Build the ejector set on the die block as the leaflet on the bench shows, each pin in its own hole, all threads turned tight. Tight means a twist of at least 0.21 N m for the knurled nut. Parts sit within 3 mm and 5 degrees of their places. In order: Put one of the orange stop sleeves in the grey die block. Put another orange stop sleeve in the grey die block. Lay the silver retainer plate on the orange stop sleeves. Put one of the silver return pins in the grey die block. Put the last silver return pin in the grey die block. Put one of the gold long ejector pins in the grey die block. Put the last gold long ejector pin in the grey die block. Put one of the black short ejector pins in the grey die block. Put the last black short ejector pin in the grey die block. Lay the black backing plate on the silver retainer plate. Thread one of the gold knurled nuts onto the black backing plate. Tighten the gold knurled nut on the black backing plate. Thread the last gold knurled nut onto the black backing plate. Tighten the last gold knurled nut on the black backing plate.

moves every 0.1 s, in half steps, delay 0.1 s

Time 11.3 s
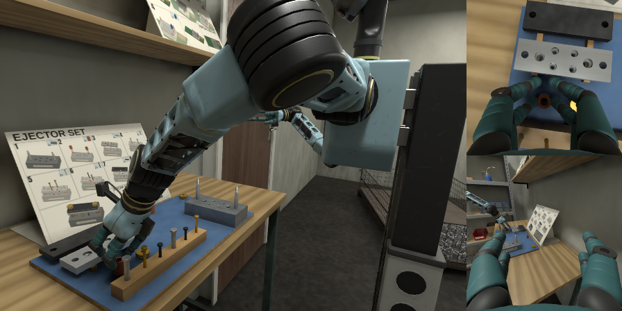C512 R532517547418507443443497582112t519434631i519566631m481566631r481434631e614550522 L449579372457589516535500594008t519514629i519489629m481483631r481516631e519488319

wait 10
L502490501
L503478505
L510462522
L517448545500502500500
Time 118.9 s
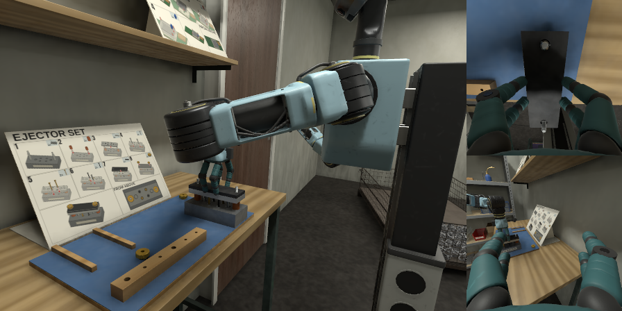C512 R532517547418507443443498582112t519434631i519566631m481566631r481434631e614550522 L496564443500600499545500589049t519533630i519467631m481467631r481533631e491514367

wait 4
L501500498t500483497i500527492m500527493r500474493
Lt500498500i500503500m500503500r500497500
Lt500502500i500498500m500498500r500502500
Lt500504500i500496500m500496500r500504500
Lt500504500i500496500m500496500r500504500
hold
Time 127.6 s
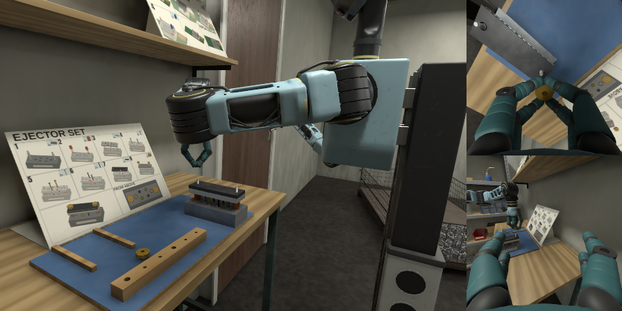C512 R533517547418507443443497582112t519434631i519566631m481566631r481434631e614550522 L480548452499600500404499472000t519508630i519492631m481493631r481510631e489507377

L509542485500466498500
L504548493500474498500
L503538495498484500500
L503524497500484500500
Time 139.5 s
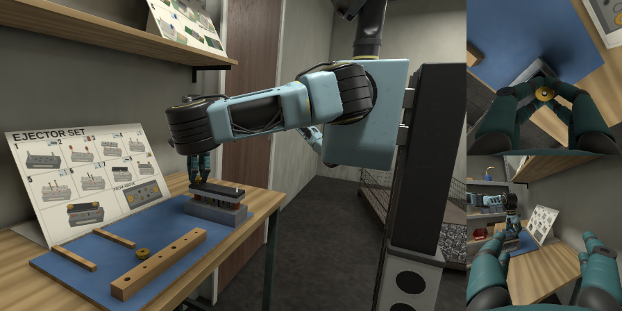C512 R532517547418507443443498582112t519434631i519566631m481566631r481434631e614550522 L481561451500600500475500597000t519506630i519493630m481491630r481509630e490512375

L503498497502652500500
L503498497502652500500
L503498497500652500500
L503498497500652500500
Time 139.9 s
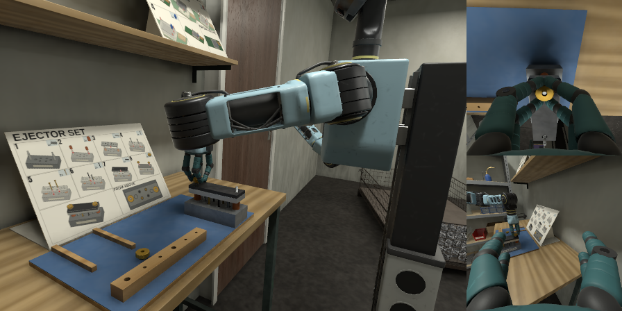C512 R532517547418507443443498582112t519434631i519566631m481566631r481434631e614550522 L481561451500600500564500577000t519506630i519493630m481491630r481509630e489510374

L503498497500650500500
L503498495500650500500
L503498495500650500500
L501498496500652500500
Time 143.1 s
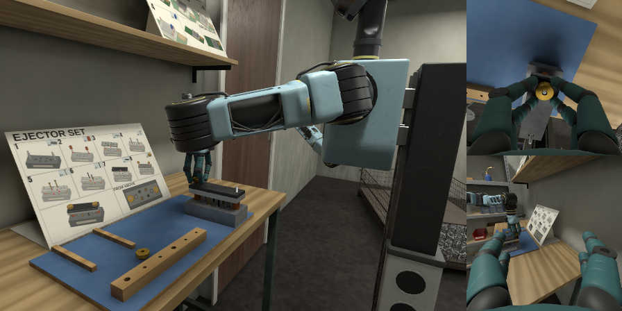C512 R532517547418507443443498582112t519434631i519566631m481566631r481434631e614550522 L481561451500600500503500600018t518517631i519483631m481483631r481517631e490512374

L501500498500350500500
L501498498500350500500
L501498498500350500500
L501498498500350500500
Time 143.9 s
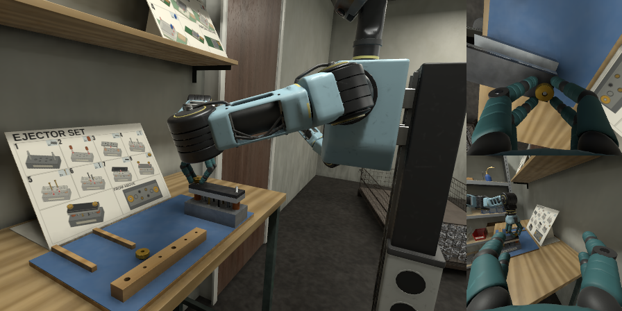C512 R532517547418507443443498582112t519434631i519566631m481566631r481434631e614550522 L481561451500600500400500505018t518517631i519483631m481483631r481517631e491516375

L501500498500350500500
L500500498502348500500t500494500i500505500m500505500r500495500
L501500498502348500500
L501498498500356500500t500494500i500505500m500505500r500495500
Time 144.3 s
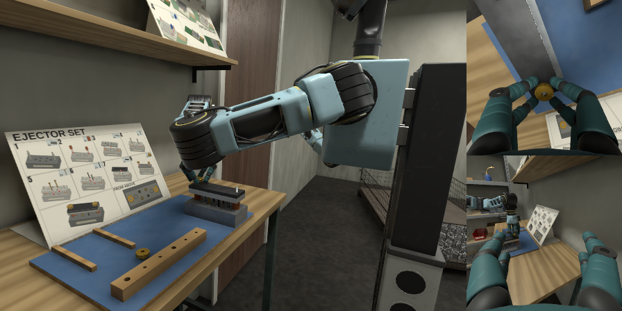C512 R532517547418507443443498582112t519434631i519566631m481566631r481434631e614550522 L481561451500600500429500429013t518514631i519485631m481485631r481515631e492519376

L501498498500396500500t500494500i500505500m500505500r500495500
L501500498500448500500t500494500i500505500m500501500r500498500
L501500498500522500500t500494500i500505500r500501500
L501500498500584500500t500497499i500503499m500504499r500497499
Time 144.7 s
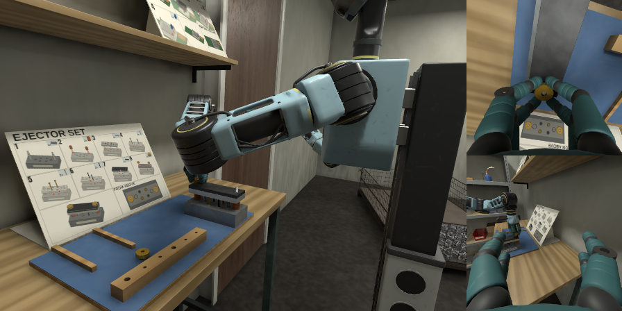C512 R532517547418507443443498582112t519434631i519566631m481566631r481434631e614550522 L481561451500600500474500403002t519508632i519490631m481487631r481511631e493521377

L501500498500624500500t500495497i500507497m500509497r500492497
L501500498500642500500t500493495i500512494m500513494r500487494
L501498498500648500500t500493496i500512494m500513494r500487494
L501498498500650500500t500492496i500512494m500513494r500486494
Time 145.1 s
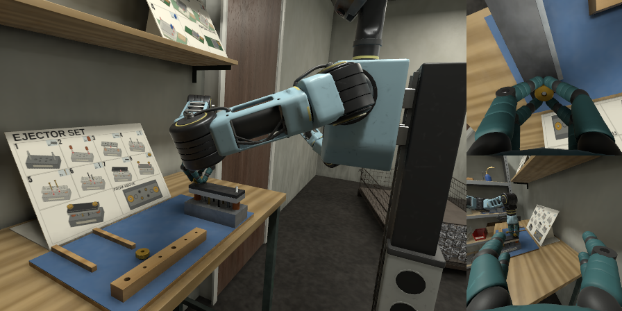C512 R532517547418507443443498582112t519434631i519566631m481566631r481434631e614550522 L481561451500600500421500438000t519506630i519492631m481490630r481510630e492519376

L501498498500652500500m500512495
L501498498500652500500t499493497
L501498498500652500500
L501498498500650500500
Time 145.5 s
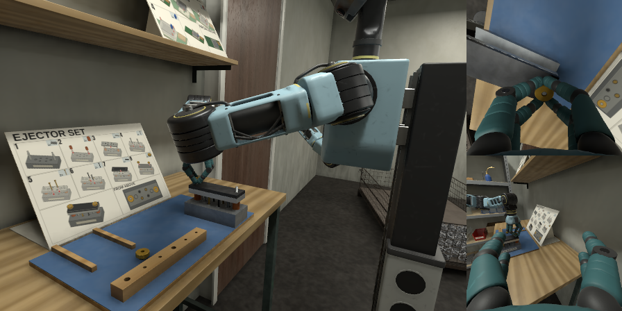C512 R532517547418507443443498582112t519434631i519566631m481566631r481434631e614550522 L481561451500600500404500527000t519505630i519492630m481492630r481510630e491515375

L501498498500650500500
L501498498500650500500
L501498498500652500500
L501498498500652500500
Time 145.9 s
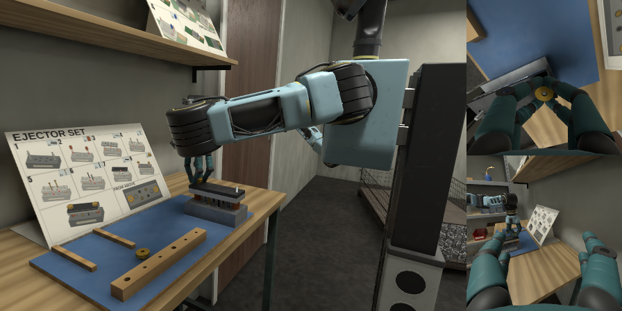C512 R532517547418507443443498582112t519434631i519566631m481566631r481434631e614550522 L481561451500600500455500589000t520505630i519492630m481492630r481508630e490513375

L501498498500652500500
L501496498502652500500
L501498498502652500500
L501496498502652500500
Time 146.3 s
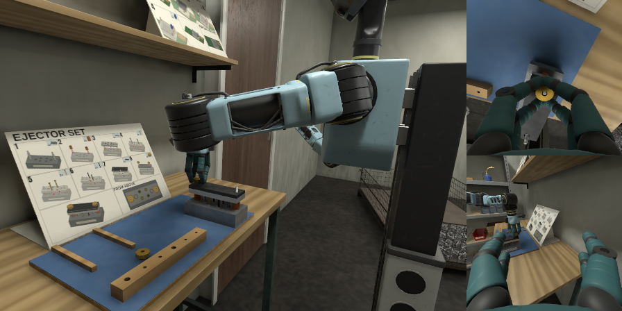C512 R532517547418507443443498582112t519434631i519566631m481566631r481434631e614550522 L481561451500600500526500596000t520504630i519492630m481493630r481508630e489511375

L501496498500652502500
L503498497500650500500
L503498497500650500500
L503498497500652500500
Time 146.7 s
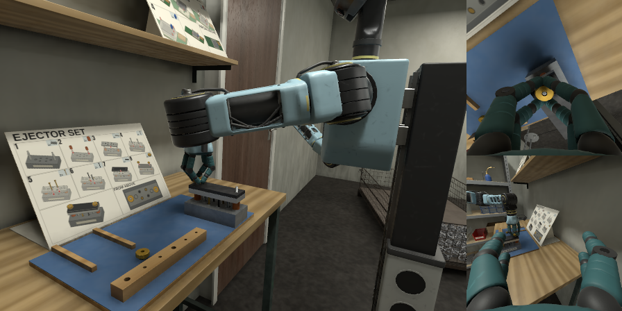C512 R532517547418507443443498582112t519434631i519566631m481566631r481434631e614550522 L481561451500600500593500536000t520504630i519492630m481493630r481508630e489509374

L503498497500652500500
L503498497500652500500
L501496498500652500500
L501496498500652500500
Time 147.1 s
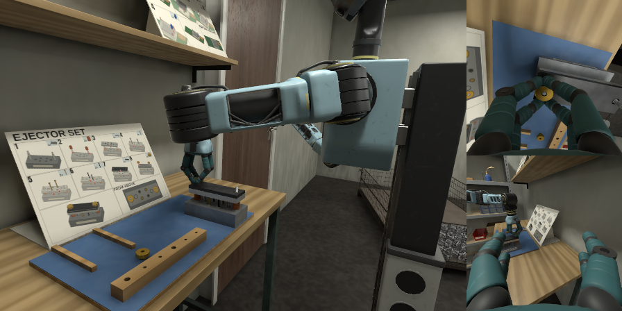C512 R532517547418507443443498582112t519434631i519566631m481566631r481434631e614550522 L481561451500600500593500464000t520504630i519491630m481493630r481508630e489507374

L501498498500650500500
L503498497500644500500
L503498497500604500500
L503496497500560500500
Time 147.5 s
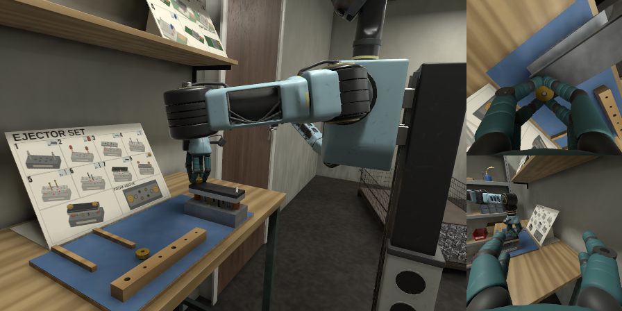C512 R532517547418507443443498582112t519434631i519566631m481566631r481434631e614550522 L481561451500600500532500405000t520504630i519491630m481493630r481508630e488506374

hold
hold
hold
hold
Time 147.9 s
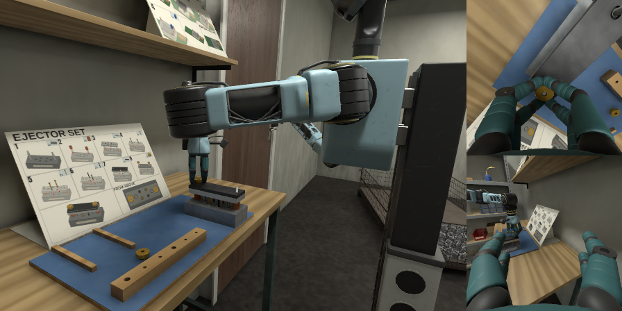C512 R532517547418507443443498582112t519434631i519566631m481566631r481434631e614550522 L481561451500600500521500402000t520504630i519491630m481493630r481508630e488506374

L503496495500496500500r500489495
L503496495500484500500t499499499i500507497m500505497r500494497
L503498495500446500500t499507501i500498500m500497500r500503500
L501498496500404500500t499512501i500492500m500492501r500509501
L503498495500372500500t499512501i500492500m500492501r500510501
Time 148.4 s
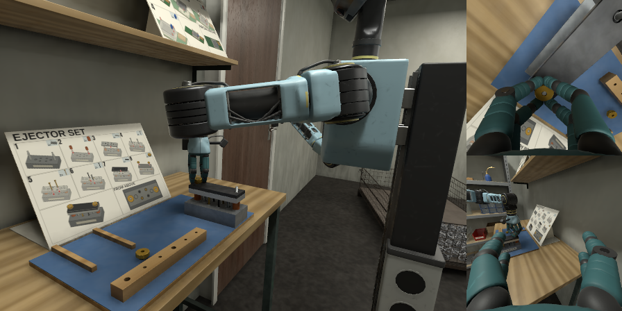C512 R532517547418507443443498582112t519434631i519566631m481566631r481434631e614550522 L481561451500600500536500407001t519508630i519490631m481490630r481509630e488506374

L501498498500356500500t499510501i500492501m500492501r500509501
L501500498500352500500t500503500i500496500m500496500r500504500
L500500498500350500500i500499500m500499500r500501500
L500500498500350500500r500499500
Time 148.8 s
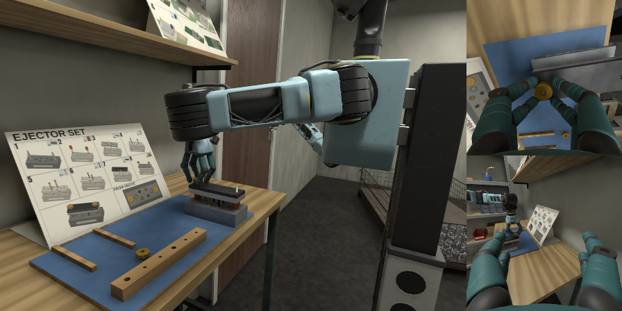C512 R533517547418507443443498582112t519434631i519566631m481566631r481434631e614550522 L481561450501600500591499458020t519518631i519482631m481482631r481518631e489507374

L501498498500350502500t500499500i500501500
L501498498500350502500
L501498498500350502500
L501500498502350500500
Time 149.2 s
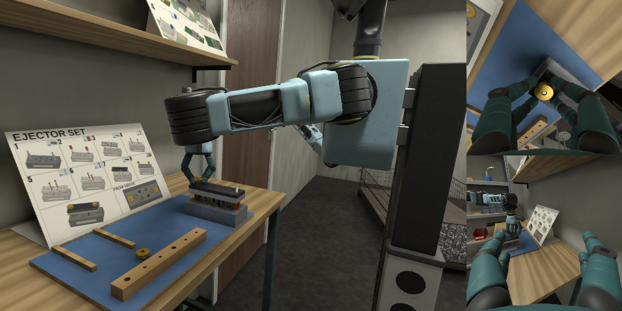C512 R533517547418507443443497582112t519434631i519566631m481566631r481434631e614550522 L481561451500600500592500539018t519517631i519483631m481483631r481517631e489509374

L501500498502350500500
L501500498502350500500
L501500498500350500500
L501498498500350500500
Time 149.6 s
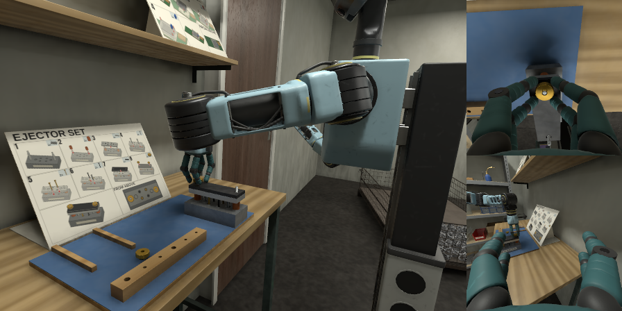C512 R532517547418507443443498582112t519434631i519566631m481566631r481434631e614550522 L481561451500600500534500594018t519517631i519483631m481483631r481517631e490511374

L501498498500350500500
L501498498500350500500
L501498498500350500500
L501500498500350500500
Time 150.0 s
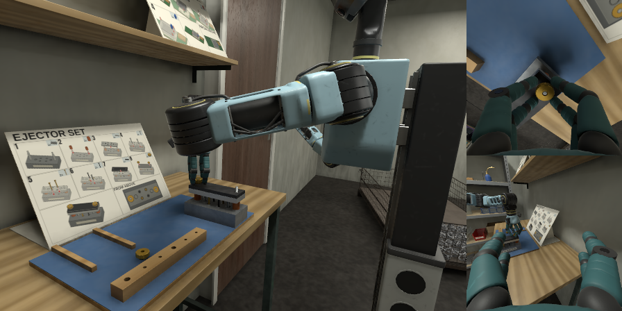C512 R532517547418507443443498582112t519434631i519566631m481566631r481434631e614550522 L481561451500600500463500593018t519517631i519483631m481483631r481517631e490513374

L501500498500350500500
L502500500500350500500
L501500498500350500500
L501500498500350500500
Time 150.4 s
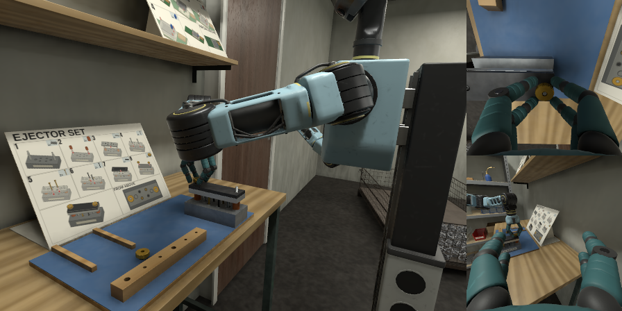C512 R532517547418507443443498582112t519434631i519566631m481566631r481434631e614550522 L481561451500600500403500525018t519517631i519483631m481483631r481517631e491516375

L501498498500350500500
L501498498502350500500
L501498498502350500500t500496500i500504500m500505500r500495500
L501500498502350500500
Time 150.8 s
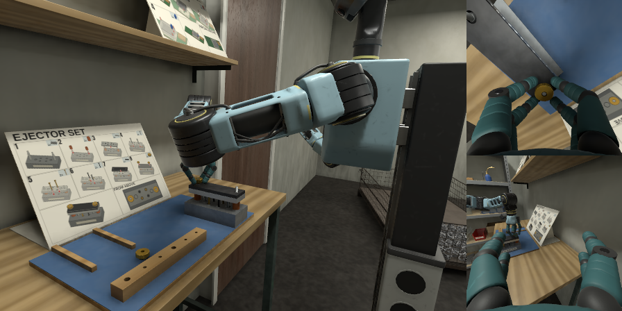C512 R532517547418507443443498582112t519434631i519566631m481566631r481434631e614550522 L481561451500600500416500446018t519517631i519483631m481483631r481517631e492519376

L501500498500356500500t500495500i500505500m500505500r500495500
L501500498500396500500t500495500i500505500m500505500r500495500
L501500498500448500500t500495500i500505500m500501500r500498500
L501500496500522500500t500495500i500505500m500499500r500501500
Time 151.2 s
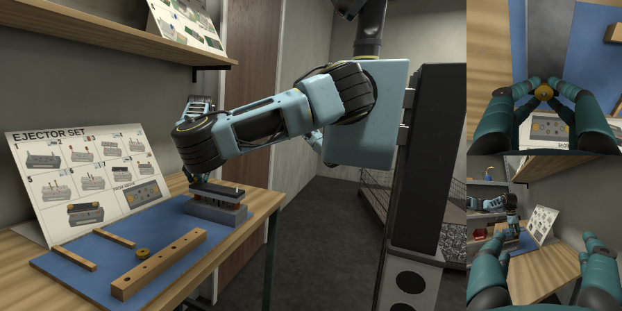C512 R532517547418507443443498582112t519434631i519566631m481566631r481434631e614550522 L481561451500600500468500405007t519512631i519488631m481487631r481512631e493521376

L501498496500582500500t500501500i500505500
L501500498500624500500i500506500
L501500498500642500500t500498499i500502499m500503499r500497499
L501500498500648500500t500493498i500507496m500508497r500492497
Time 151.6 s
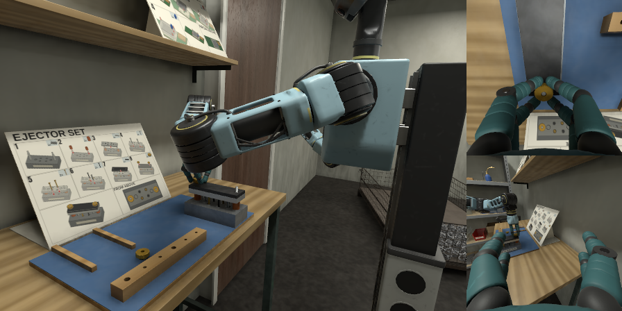C512 R533517547418507443443498582112t519434631i519566631m481566631r481434631e614550522 L481561451500600500435500424003t519511631i519491632m481487631r481513631e492519376

L499498496500650500500t500491497i500511494m500513495r500487495
L501498498500652500500t500492497i500512494m500514494r500485494
L501498498500652500500m500512495
L501498498500652500500
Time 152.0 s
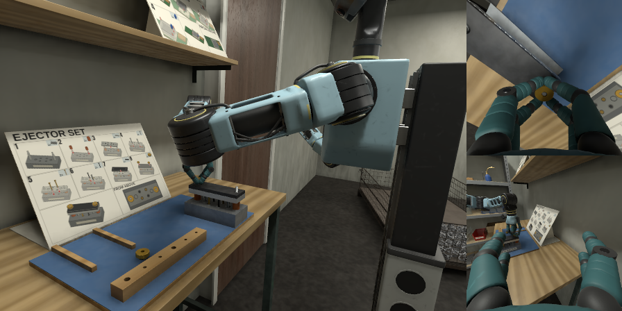C512 R532517547418507443443498582112t519434631i519566631m481566631r481434631e614550522 L481561451500600500401500486000t519506630i519493630m481491630r481510630e491517375

L501498498500650500500
L501498498500650502500
L501498498500650502500
L501498498500652500500
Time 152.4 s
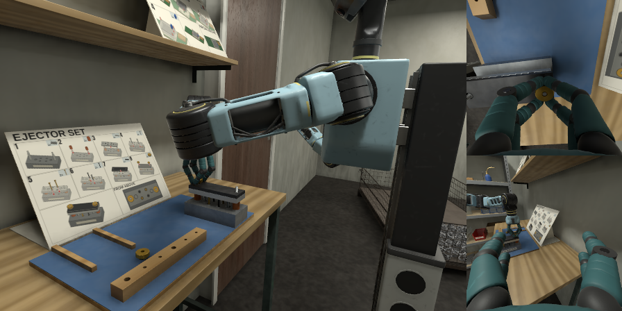C512 R532517547418507443443498582112t519434631i519566631m481566631r481434631e614550522 L481561451500600500423500564000t520506630i519493630m481491630r481509630e490514375

L501498498500652500500
L501498498500652500500
L501496498500652500500
L503498497500652500500
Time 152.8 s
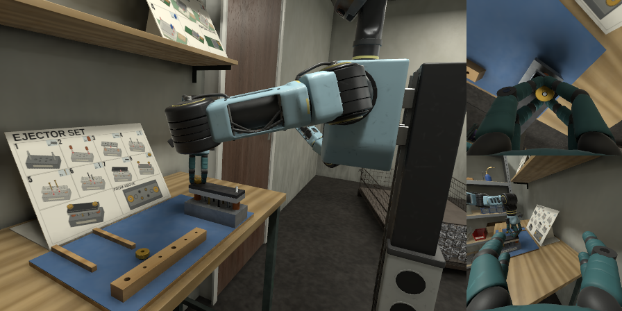C512 R532517547418507443443498582112t519434631i519566631m481566631r481434631e614550522 L481561451500600500496500600000t520505630i519493630m481492630r481509630e490512375

L503498497500652500500
L503498497500652500500
L503498497500650500500
L503498497500650500500
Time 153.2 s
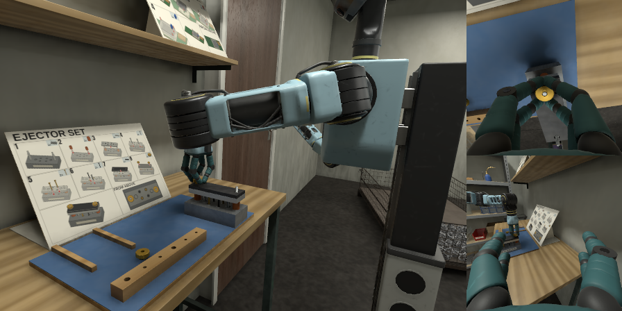C512 R532517547418507443443498582112t519434631i519566631m481566631r481434631e614550522 L481561451500600500571500570000t520505630i519493630m481492630r481509630e489510374

L503498495500652500500
L503498495500652500500
L503498495500652500500
L503498495500652500500
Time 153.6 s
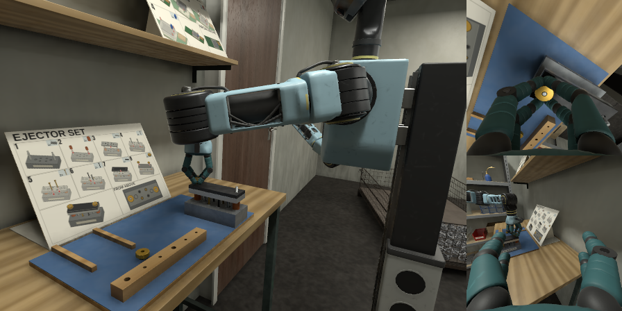C512 R532517547418507443443498582112t519434631i519566631m481566631r481434631e614550522 L481561451500600500599500484000t520505630i519493631m481492630r481508630e489507374

L503498495500652500500
L503498495500652500500
L501498496498644500500
L501498496498604500500
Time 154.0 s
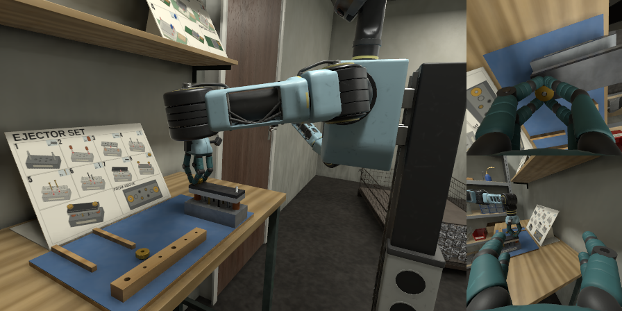C512 R532517547418507443443498582112t519434631i519566631m481566631r481434631e614550522 L481561451500600500554500416000t520505630i519493631m481491630r481508630e488506374

L501496496500560500500
hold
L501498496500508500500
hold
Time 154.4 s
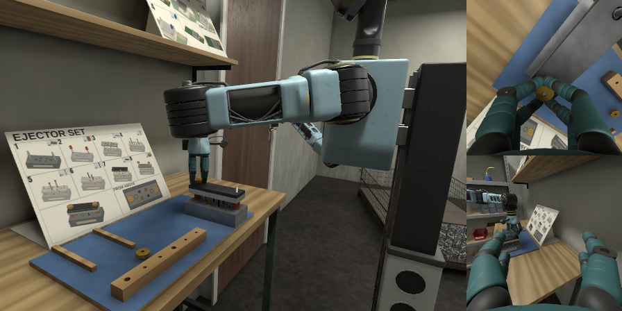C512 R532517547418507443443498582112t519434631i519566631m481566631r481434631e614550522 L481561451500600500522500402000t520505630i519493631m481491630r481508630e488506374

hold
L501496496500494500500r500490495
L503496495500484500500t499499499i500507497m500506497r500494497
L503498495500446500500t499506500i500497499m500498499r500502499
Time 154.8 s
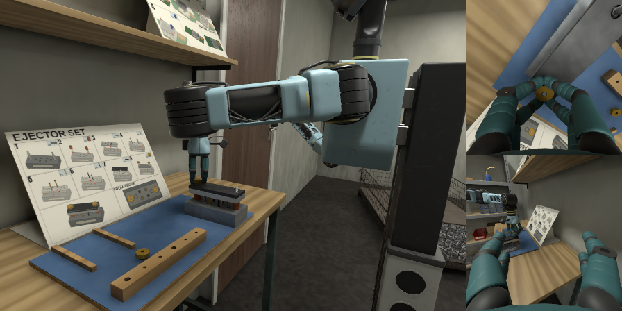C512 R532517547418507443443498582112t519434631i519566631m481566631r481434631e614550522 L481561451500600500522500402000t520505630i519493631m481491630r481508630e488506374

L503498495500404500500t499511501i500491500m500493501r500508501
L501498496500372500500t499511501i500490501m500493501r500509501
L501496496500356500500t499509501i500490501m500493501r500509501
L501498498500352500500t500503501r500505501
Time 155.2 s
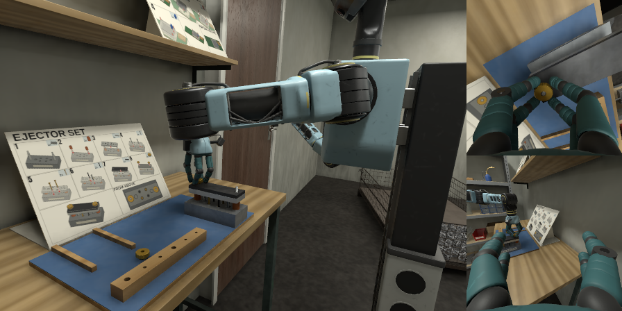C512 R533517547418507443443497582112t519434631i519566631m481566631r481434631e614550522 L481561450500600500573500432017t518517631i519484631m481484631r481516631e489507374

L500500498500350500500i500498500m500499500r500501500
L500500498502350500500t500499500i500501500
L501500498502348501500
L501500498500350500500r500499500
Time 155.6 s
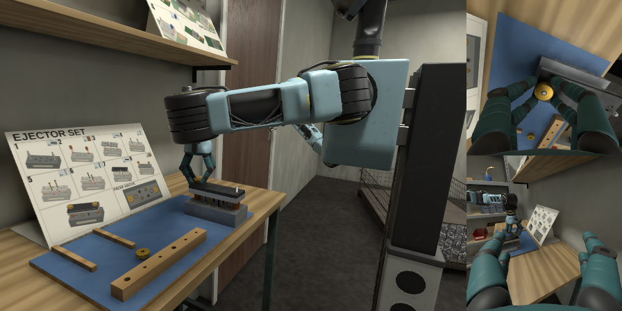C512 R532517547418507443443498582112t519434631i519566631m481566631r481434631e614550522 L481561451500600500600500508019t518517631i519482631m481482631r481518631e489508374

L501498498500350500500
L501498498500350500500
L501498498500350500500
L501500498500350500500
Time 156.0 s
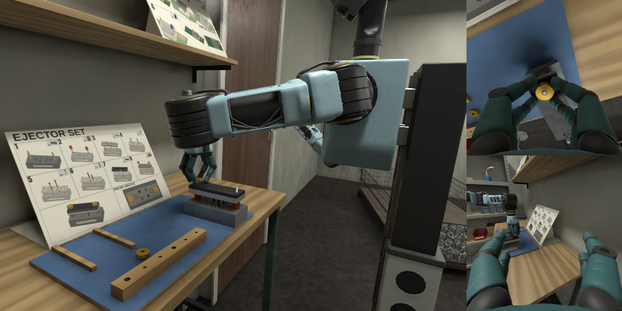C512 R532517547418507443443498582112t519434631i519566631m481566631r481434631e614550522 L481561451500600500569500572018t518517631i519483631m481482631r481517631e489510374

L501500498500350500500
L501500498500348500500
L501498498500348500500
L501500498500350500500
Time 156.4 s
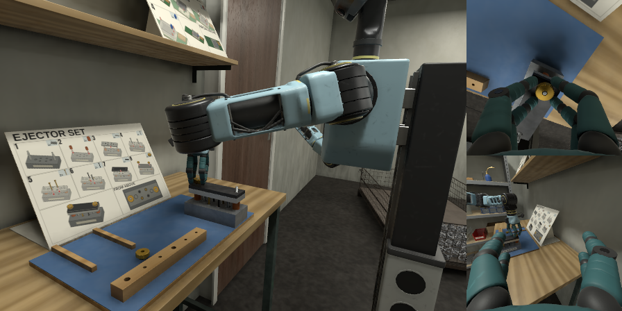C512 R532517547418507443443498582112t519434631i519566631m481566631r481434631e614550522 L481561450500600500493500600018t518517631i519483631m481482631r481517631e490512374

L501498498500350500500
L501500498500350500500
L501500498500350500500
L501498498500350500500
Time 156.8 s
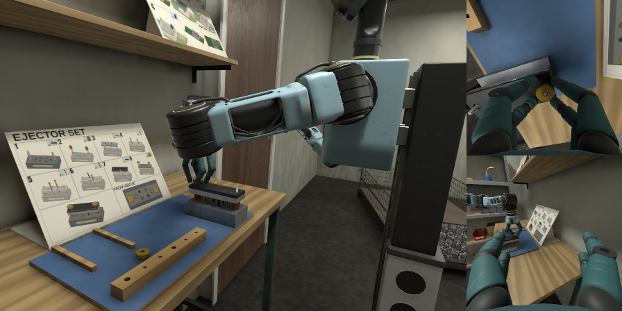C512 R532517547418507443443498582112t519434631i519566631m481566631r481434631e614550522 L481561450500600500416500553018t518517631i519483631m481482631r481517631e490515375

L501500498500350500500
L501500498500350500500
L501500498500350500500
L501498498500348500500
